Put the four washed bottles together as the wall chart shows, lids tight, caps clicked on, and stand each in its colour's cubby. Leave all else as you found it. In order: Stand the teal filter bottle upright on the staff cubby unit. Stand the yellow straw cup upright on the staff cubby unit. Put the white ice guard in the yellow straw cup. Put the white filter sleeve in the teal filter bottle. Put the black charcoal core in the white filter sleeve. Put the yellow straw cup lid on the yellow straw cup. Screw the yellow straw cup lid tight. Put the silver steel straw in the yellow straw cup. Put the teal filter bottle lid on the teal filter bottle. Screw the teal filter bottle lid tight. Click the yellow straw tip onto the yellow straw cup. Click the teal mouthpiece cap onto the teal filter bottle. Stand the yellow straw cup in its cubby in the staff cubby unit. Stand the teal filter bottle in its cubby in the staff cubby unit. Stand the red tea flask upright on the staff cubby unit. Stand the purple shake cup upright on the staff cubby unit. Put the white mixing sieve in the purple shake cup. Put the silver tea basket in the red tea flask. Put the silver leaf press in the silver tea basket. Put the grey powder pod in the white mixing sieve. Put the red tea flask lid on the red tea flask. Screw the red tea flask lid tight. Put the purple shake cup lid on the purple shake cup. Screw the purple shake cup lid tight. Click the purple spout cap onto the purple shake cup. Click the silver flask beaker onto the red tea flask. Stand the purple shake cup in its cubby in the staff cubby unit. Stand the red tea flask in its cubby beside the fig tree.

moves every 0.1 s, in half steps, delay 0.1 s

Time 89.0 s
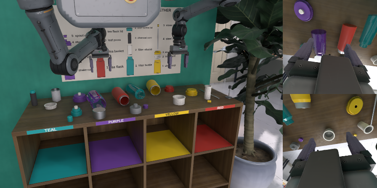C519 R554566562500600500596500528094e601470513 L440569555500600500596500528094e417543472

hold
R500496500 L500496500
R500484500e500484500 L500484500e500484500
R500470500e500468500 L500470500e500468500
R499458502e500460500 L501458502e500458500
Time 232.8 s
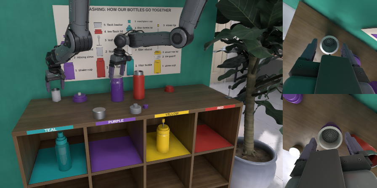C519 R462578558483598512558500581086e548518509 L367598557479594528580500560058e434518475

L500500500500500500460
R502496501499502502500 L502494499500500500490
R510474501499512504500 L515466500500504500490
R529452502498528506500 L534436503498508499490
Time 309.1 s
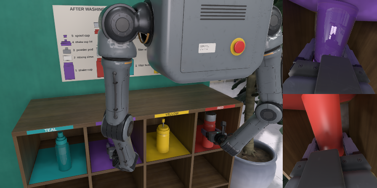C519 R601662550484514598401499484071e623584447 L461667514476514596403501475080e479587413

R493516531
R498516508
R500510500
hold
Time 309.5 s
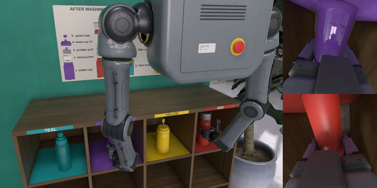C519 R600664555484514598401500484071e616585453 L461667514476513596403500475080e479587414

hold
hold
R501506498498500499523 L501506496500500500514
hold
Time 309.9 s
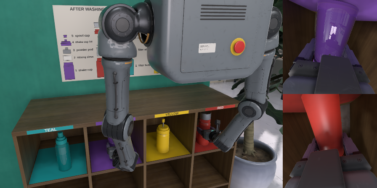C519 R600664555484514598401500484071e616585453 L461667514476513596403501475080e479587414

hold
hold
hold
R500502500
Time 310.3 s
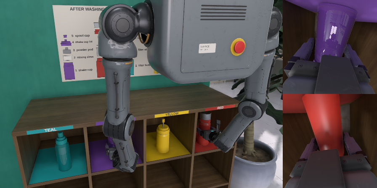C519 R600665555484514598401500484094e616585453 L462668514476513596403500475094e479587414

hold
hold
R503500490 L502500492
R506500477 L506498479
R510500457 L510498457
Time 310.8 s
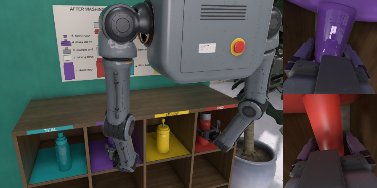C519 R601665554484515598401500484094e617585451 L462668513476513596403500475094e479587412

R513500437 L516500434
R517498424 L521498425
R518498420 L521498423
R517496424 L521496425
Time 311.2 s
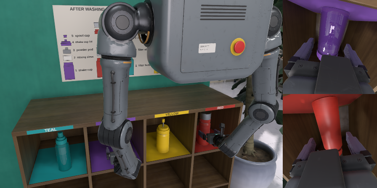C519 R604665539484515598401500484094e625584439 L466667498476514596403500475094e478587397

R517496426 L519496424
R516498428 L518498428
R517498432 L519498433
R513498452 L513498452
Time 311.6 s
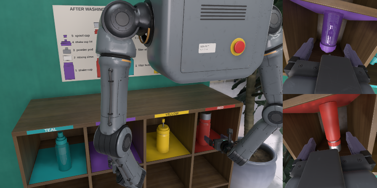C519 R608664523484515598401500484094e631582429 L470667482476514596403500475094e478585385

R506500479 L506500479
hold
hold
hold
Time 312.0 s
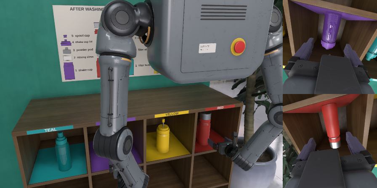C519 R609664518484515598401500484094e631582427 L471666478476513596403500475094e479585384

hold
hold
hold
hold
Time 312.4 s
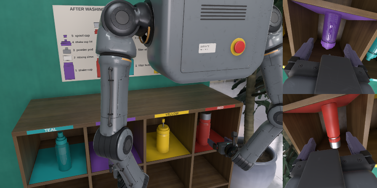C519 R609664518484515598401500484094e631582427 L471667478476513596403500475094e479585384

hold
hold
hold
hold
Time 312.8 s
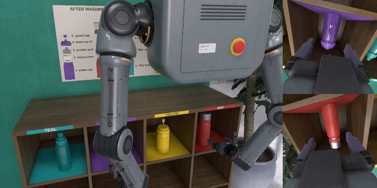C519 R609664518484515598401500484094e631582427 L471667477476513596403500475094e479585384

hold
hold
hold
hold
